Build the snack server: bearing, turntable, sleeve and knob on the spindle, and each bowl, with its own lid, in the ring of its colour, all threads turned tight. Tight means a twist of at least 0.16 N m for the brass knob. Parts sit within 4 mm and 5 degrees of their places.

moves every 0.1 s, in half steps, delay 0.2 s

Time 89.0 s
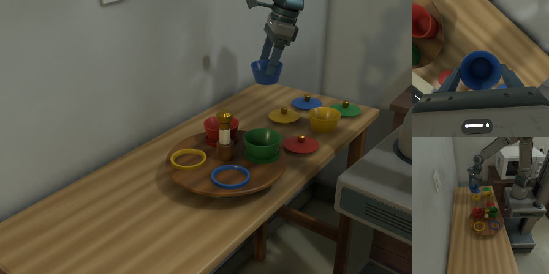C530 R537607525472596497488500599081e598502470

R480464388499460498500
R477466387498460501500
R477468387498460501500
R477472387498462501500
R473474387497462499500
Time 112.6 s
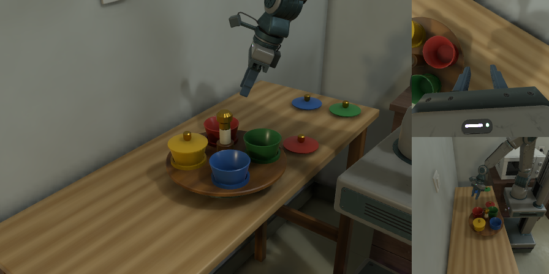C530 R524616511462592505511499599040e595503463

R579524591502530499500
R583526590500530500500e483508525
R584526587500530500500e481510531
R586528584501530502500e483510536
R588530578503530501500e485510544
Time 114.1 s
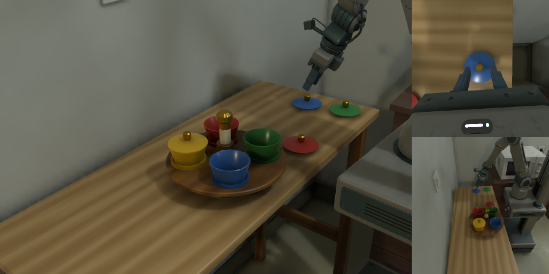C530 R572632553468592524558499581040e591508486

R495530498498500501500
R494540501
R493538503
R495530502
R496522502
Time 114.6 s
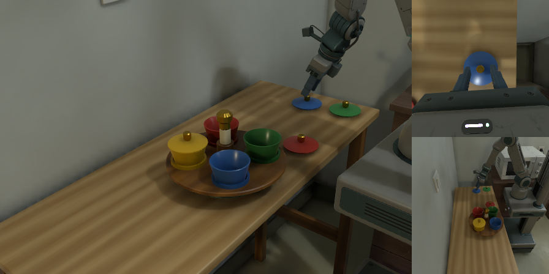C530 R571638553468592523558500581040e587510490

R498512501
hold
hold
R500498500500500500460
hold
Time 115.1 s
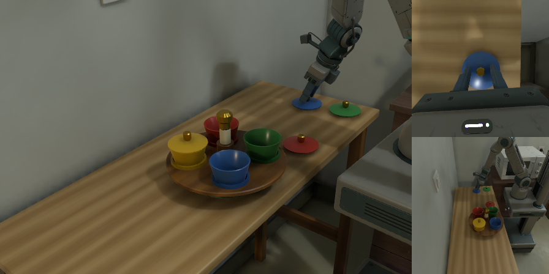C530 R570642554468592523558500581040e583513493

hold
hold
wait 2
R503478497
R503454488
R494428463501496502500
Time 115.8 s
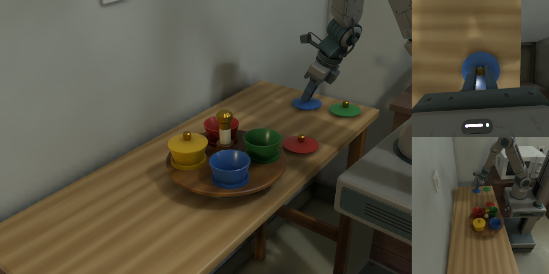C530 R570642554468592523558500581016e583513493

R481418438500490500500
R466420421500482500500
R458430412500474500500
R451440406498468501500
R449444402498466501500
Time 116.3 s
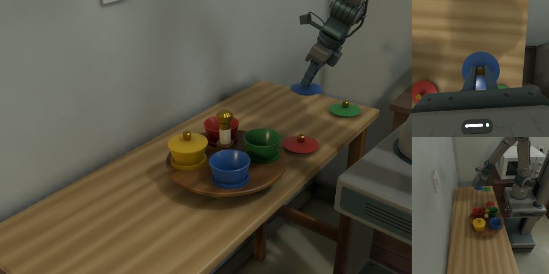C530 R566624541466592521551499586016e601503477

R446448401500466500500
R446450401500468500500
R445454400499468498500
R443458399497468499500e543504494
R442460397498466501500e529504500
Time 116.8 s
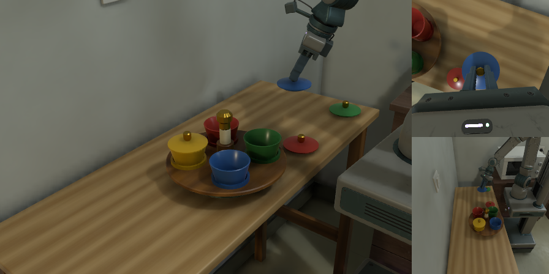C530 R553610516461591511524499597016e626499467

R442462397498466501500e515502500
R442464397498468501500e499498498
R441468395498468501500e489498501
R441470395498466501500e480498500
R441474395500466500500
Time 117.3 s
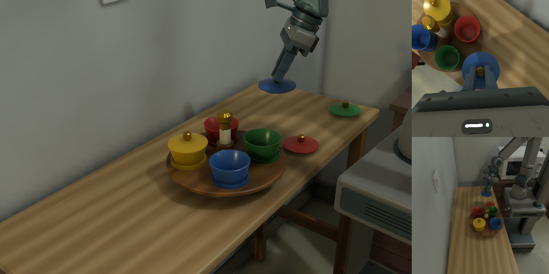C530 R538600490460592499496500600016e632500466

R439476396500468500500
R439480396498468501500
R439484396498468501500
R439492396498468501500
R439506396498472501500
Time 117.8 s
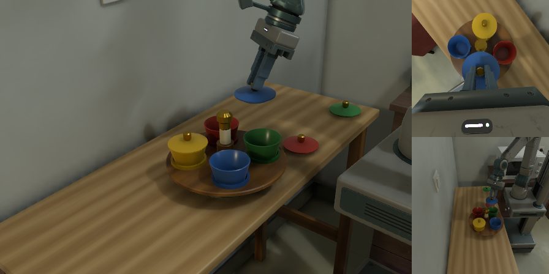C530 R523594464462592487467500595016e624499465

R445524404498478501500
R461558434
R481588469500496500500
R495588494
R498566501
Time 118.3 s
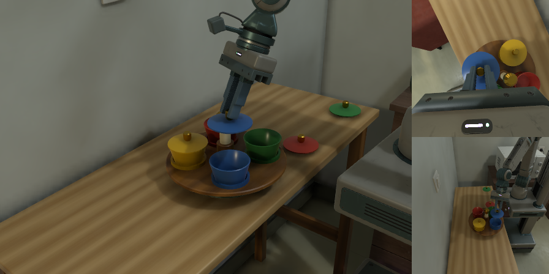C530 R510602442465592480451500587016e607500459

R501534502501500502500
hold
hold
hold
hold
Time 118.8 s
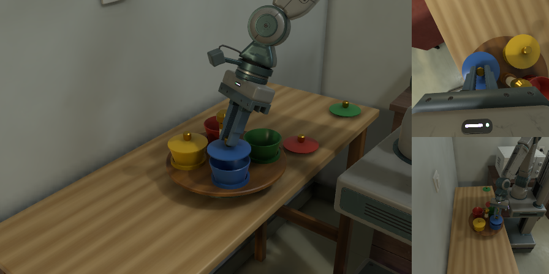C530 R510613441465592480450500587016e598502457

R501512502
R502524504499500498500
R502528504
R501522502
R503518501
R500516500
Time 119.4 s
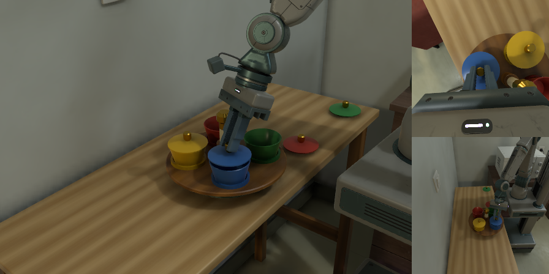C530 R510618442466592480450501587016e595503457

R500510500
hold
hold
R502502499500500500524
hold
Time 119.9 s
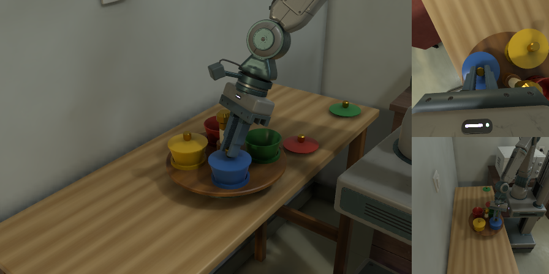C530 R510620442466592480450500587016e593504457

R500500500
hold
hold
hold
R509480505
R520460515
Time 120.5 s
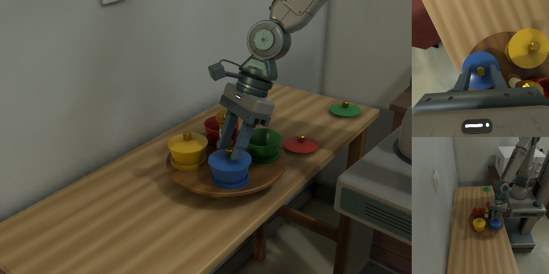C530 R510620442466592480450500587040e593504457

R540444539500502500500
R553444564500506500500
R561456582502512499500
R564470592501518497500
R565484595501522497500
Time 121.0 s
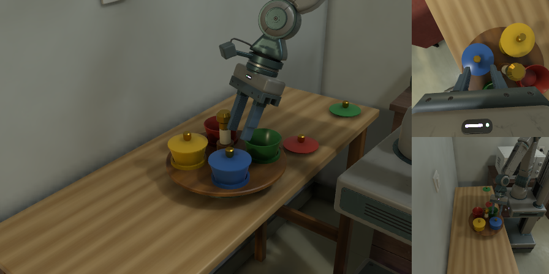C530 R517611449465592481452500588040e606501460

R567492599499522498500
R567498599501522497500
R565504600501524497500e552502514
R567508599502524499500
R569510598502522499500
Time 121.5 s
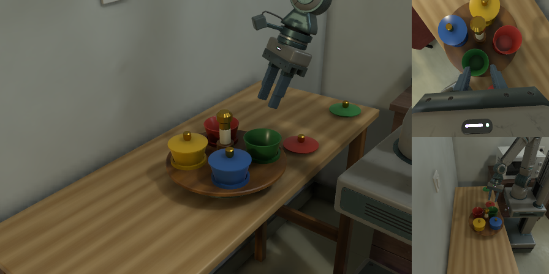C530 R533606473463592487468501595040e624499464

R569514598502522499500
R568518596501524497500
R568520596501524497500
R570522596501522497500
R571526593502522499500
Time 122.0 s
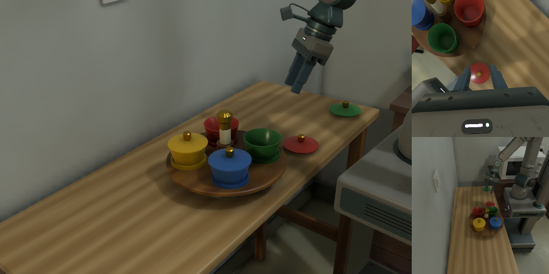C530 R551609497462592495488501599040e634500466

R572530590502524499500
R576534589503524497500
R577538586503522497500
R579542581501522497500
R581546577501522497500e382508534
